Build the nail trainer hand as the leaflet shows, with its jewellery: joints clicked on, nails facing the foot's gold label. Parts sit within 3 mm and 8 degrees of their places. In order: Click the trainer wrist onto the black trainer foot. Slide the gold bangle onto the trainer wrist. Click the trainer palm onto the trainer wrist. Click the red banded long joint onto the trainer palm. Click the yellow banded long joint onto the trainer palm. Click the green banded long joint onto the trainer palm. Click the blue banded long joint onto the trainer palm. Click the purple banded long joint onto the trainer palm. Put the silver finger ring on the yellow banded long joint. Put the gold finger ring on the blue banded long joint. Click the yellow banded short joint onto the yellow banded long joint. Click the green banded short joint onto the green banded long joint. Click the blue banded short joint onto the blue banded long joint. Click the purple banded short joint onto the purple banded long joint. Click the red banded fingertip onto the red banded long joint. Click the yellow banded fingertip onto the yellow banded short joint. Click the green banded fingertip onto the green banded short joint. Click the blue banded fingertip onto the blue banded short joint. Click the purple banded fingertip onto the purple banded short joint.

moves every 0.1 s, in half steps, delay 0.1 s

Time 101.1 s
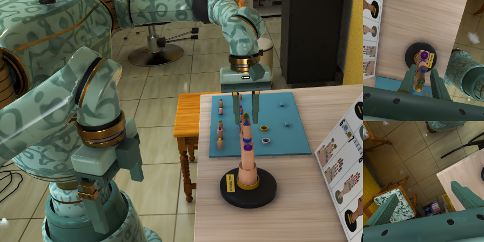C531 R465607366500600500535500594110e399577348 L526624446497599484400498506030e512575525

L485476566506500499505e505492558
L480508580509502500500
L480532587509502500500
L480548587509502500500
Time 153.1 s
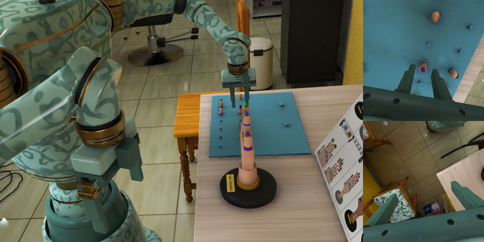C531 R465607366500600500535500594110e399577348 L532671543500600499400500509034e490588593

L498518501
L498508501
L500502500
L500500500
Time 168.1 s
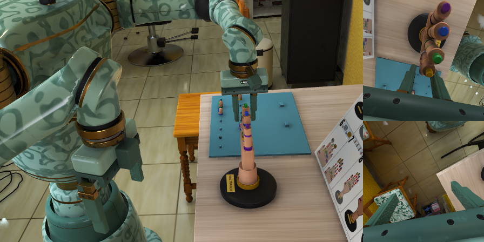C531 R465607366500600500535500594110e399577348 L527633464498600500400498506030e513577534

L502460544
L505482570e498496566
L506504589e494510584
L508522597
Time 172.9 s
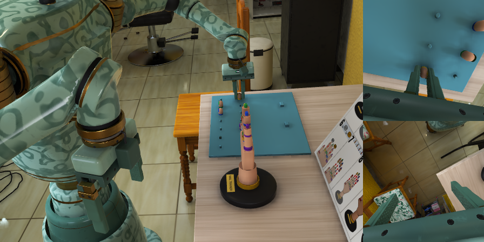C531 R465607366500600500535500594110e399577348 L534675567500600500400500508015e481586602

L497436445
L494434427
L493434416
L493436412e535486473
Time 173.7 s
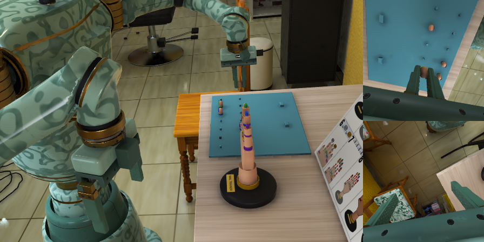C531 R465607366500600500535500594110e399577348 L532648537500600500400500508015e491581594

L492446405
L490448406
L492450405
L492450405499498503500
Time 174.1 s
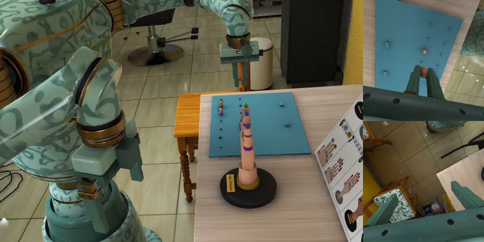C531 R465607366500600500535500594110e399577348 L531637516500600500400500507015e501578581

L491452404
L491452404
L491454404
L490456402
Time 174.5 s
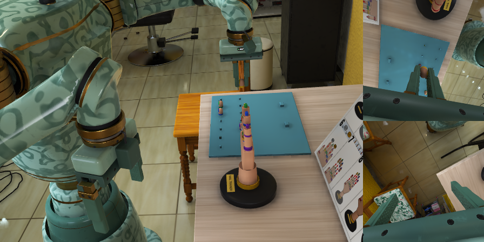C531 R465607366500600500535500594110e399577348 L529626495498600500400498506015e509573563

L492460401500498500500
L492464401
L491468404
L493476416497500499500
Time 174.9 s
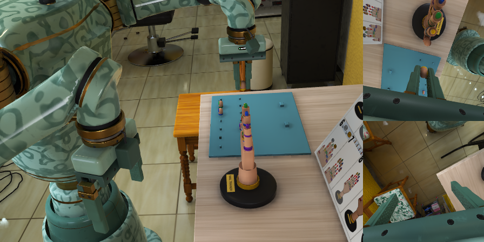C531 R465607366500600500535500594110e399577348 L528617473498600501400498505015e513568542

L494486436
L498494465
hold
L500500500
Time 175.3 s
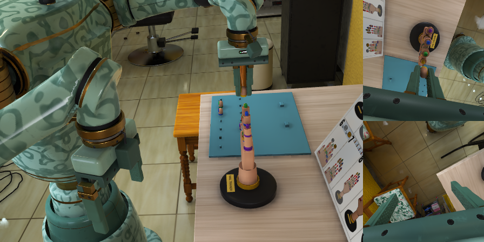C531 R465608366500600500535500594110e399577348 L527614458498600500400498505015e512565528

hold
L500502500
L500514496
L502524490
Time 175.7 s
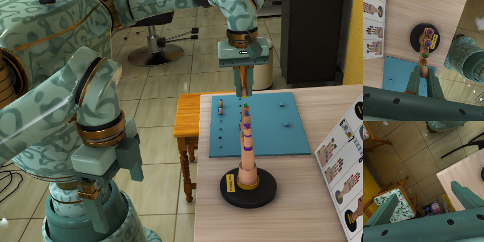C531 R465607366500600500535500594110e399577348 L527614458498600500400498505015e512565528

L501524493
L499520498
L500518500
L500522500
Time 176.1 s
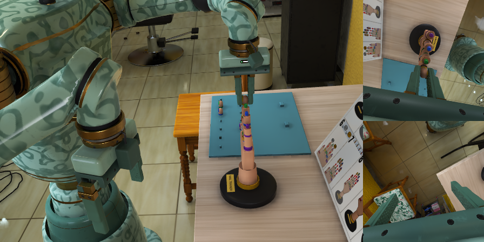C531 R465608366500600500535500594110e399577348 L527619456498600500400498505015e512568526

L500522500
hold
hold
hold
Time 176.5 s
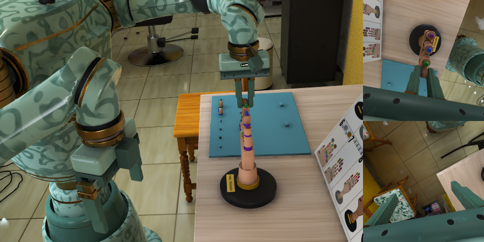C531 R465607366500600500535500594110e399577348 L527621456499600500400499505015e512569526

L499504503
L499500503
hold
L500500500500500500513
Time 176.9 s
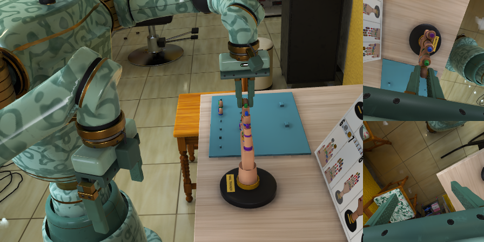C531 R465608366500600500535500594110e399577348 L527621457498600500400498505015e512569527

hold
hold
L498498501
L498494501
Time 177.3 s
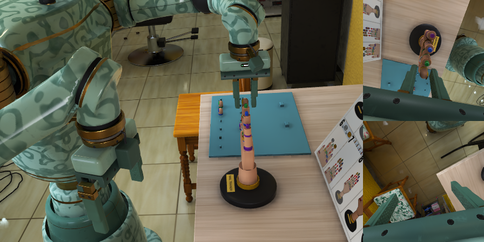C531 R465607366500600500535500594110e399577348 L527621456498600500400498506028e512569526

L499472503
L499452507
L497450524
L493464547
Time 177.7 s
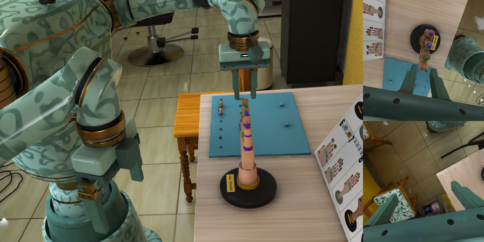C531 R465607366500600500535500594110e399577348 L527614458498600500400498506028e512566527

L493490573e505502571
L491514592e505522592
L490532598
L490542598502502499505
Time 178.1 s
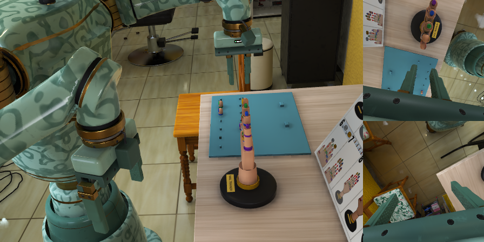C531 R465608366500600500535500594110e399577348 L525613474499600499400499505028e512566542

L489548596
L490552593
L491556592
L490556590500502500500
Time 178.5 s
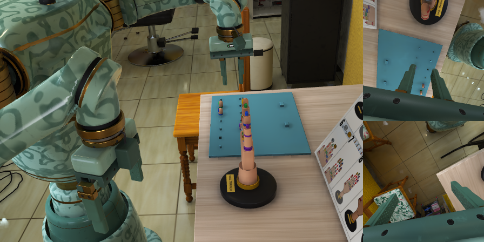C531 R465607366500600500535500594110e399577348 L523624495499600500400499506033e509572563

L490556589
L490558589
L490560589
L491560588502502499500
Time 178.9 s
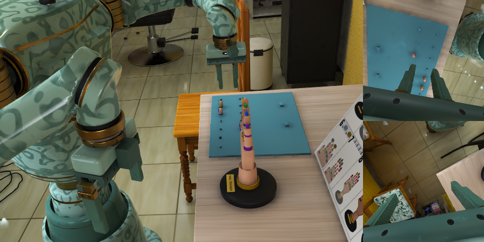C531 R465607366500600500535500594110e399577348 L521637515499600499400499507033e501578582

L492560585
L491560583
L490562586
L490564586
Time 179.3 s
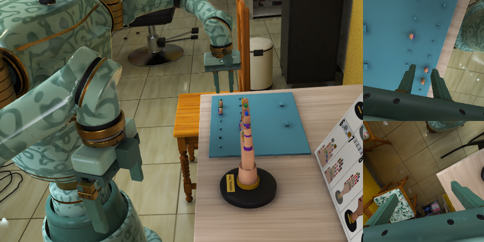C531 R465607366500600500535500594110e399577348 L519651534500600500400500508033e489582596

L491564583
L491562579
L492554567
L494540550
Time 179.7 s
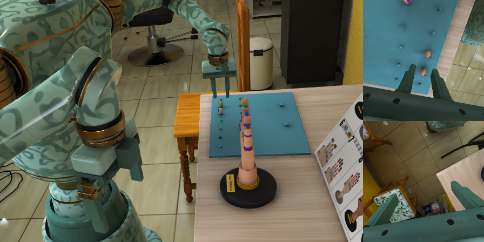C531 R465607366500600500535500594110e399577348 L517665552499600500400500508033e478583604

L497522529
hold
L500498500500502500500
hold
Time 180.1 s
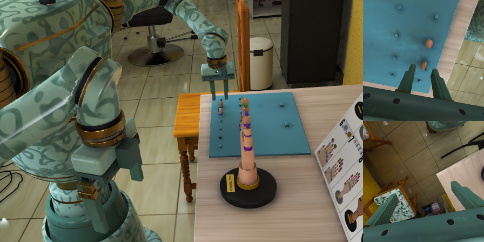C531 R465607366500600500535500594110e399577348 L516669557500600500400500508033e475582606

hold
L499514498
L499528498
L499532498
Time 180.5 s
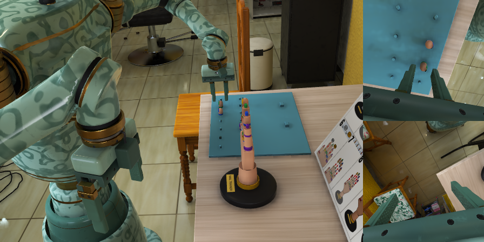C531 R465607366500600500535500594110e399577348 L516671557500600500400500509033e475583606

L500526500
L498516501
L498508501
hold
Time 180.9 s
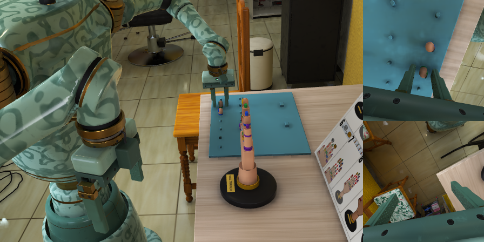C531 R465607366500600500535500594110e399577348 L516676557500600500400500509033e477585605

hold
L500498500500500500467
hold
hold
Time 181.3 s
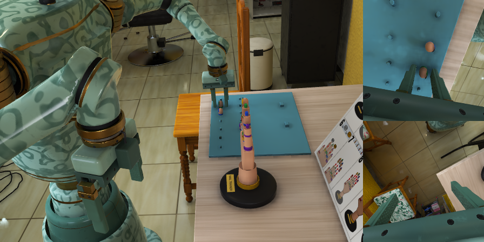C531 R465607366500600500535500594110e399577348 L516676557500600500400500509016e477585605

hold
L499496498
L499480498
L499462494
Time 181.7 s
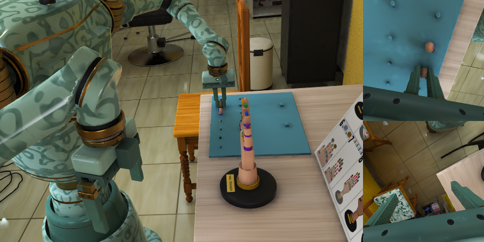C531 R465607366500600500535500594110e399577348 L516676557499600500400499509015e477585605

L501442472
L504430451
L506426434
L508426424500498500500
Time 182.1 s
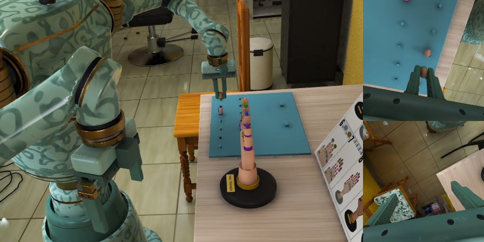C531 R465607366500600500535500594110e399577348 L517662549500600500400500509015e477583605

L508428419e550490463
L506432416
L506434416
L506436416
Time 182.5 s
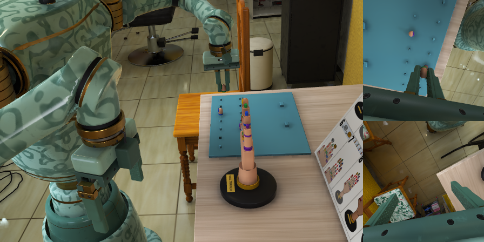C531 R465607366500600500535500594110e399577348 L519647531500600500400500508015e488581597

L507436413499498503500
L507438413
L508440410
L508442410
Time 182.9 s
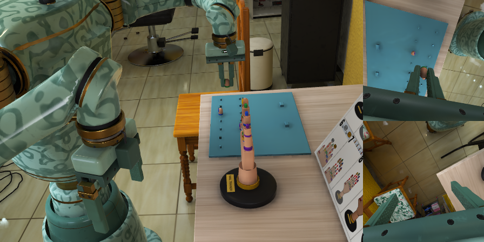C531 R465607366500600500535500594110e399577348 L521633512499600500400499507015e500578583

L507442409500498500500
L507444409
L507448409
L508452406
